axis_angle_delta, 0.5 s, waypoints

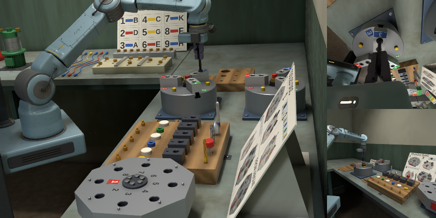R 659 -129 188, -1 -1 -100, 63 -78 0, 7. Base. Camera -163 -1643 622, 37 86 -35, 90 -42 -9

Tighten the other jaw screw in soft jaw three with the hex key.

position: -0.4 0.5 -0.1; rotation: 0.00 -0.01 -1.00 66.1; gripper: 0.0
base: 0.0 0.0 0.0
